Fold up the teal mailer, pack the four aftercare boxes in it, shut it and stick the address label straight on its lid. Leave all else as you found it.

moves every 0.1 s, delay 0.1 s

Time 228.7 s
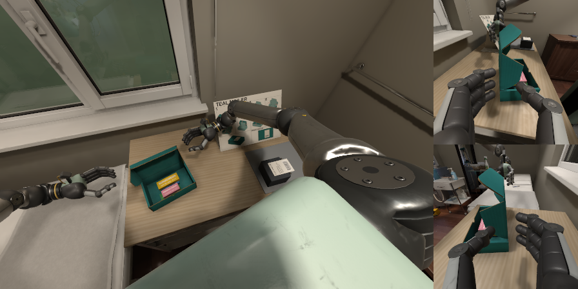C553 R466650363417528451448496586036t500472645i523526647m500525646r477526647e564589339 L390649316587528541542504409036t500527645i523474646m500474647r477474646e369579227 E470552

hold
R497498498499500499500 L507499507499500500500
R493498497498501499500 L514499515497500499500
R491499498498501499500 L517499519497501498500
R491500497498501499500 L517499517497501499500
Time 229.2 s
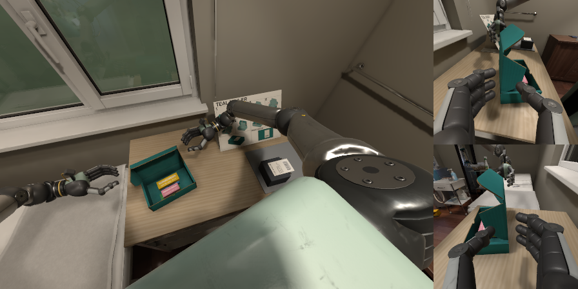C553 R465650363417528451449498586036t500472645i523526647m500525646r477526647e563589339 L393649320587528541542502409036t500527645i523474646m500474647r477474646e370579230 E470552

R488499490499499499500 L520498511
R485498482499497500500e492500501 L523498505
R489498484500497500500e492499502 L518499499
R494498490500497500500e490498502 L513499498
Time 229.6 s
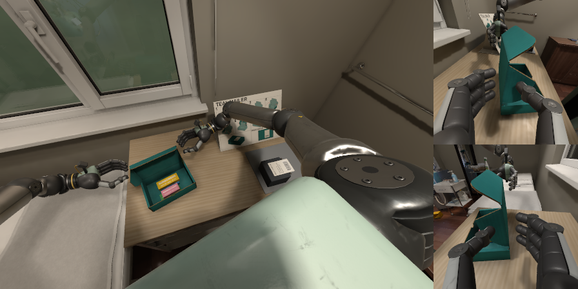C553 R459650359418527449447500585036t500472645i523526647m500525646r477526647e561590338 L401649325588528539541499409036t500527645i523474646m500474647r477474646e371581233 E470552

R496499494500497500500 L511499500
R494500493501496500500 L513500502501500500500
R493501487507493504500 L517502499507501504500e499501493
R494504480514491507500 L521504493514502508500t500501500e495499486
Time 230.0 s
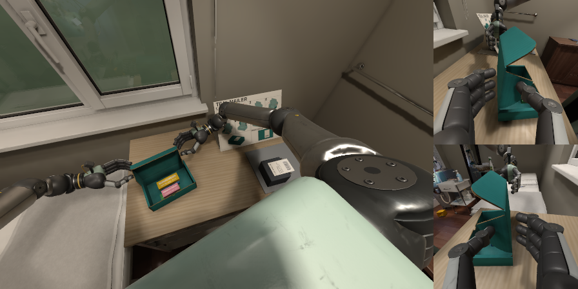C553 R457650356421528446443500582036t500472645i523526647m500525646r477526647e558589340 L406649326588528539541500409036t500527645i523474646m500474647r477474646e371582231 E470552

R502506475518493510500t500501500 L521505485518502511500
R510507475520496511500 L518507480519502512500
R512510477521497511500 L515510480520503513500
R511511481521497511500 L513512483520503514500
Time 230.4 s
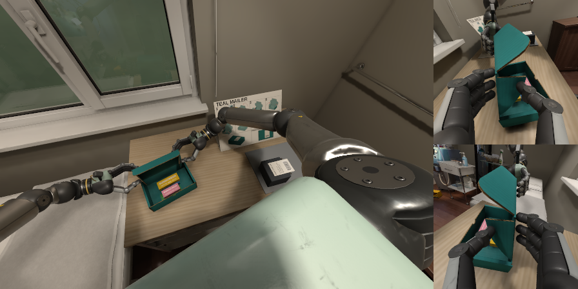C553 R457653347423531445437473573036t500472645i523526647m500526646r477526647e565591338 L414652321584531544536527411036t500528645i523473646m500474647r477474646e368581222 E470552

R509513484520497511500 L511514485519503514500
R508515485521497511500t500500501 L510514486519503513500
R507516486521498511500i500498500 L509515487519503513500
R507516487521498510500 L508516488518502514500
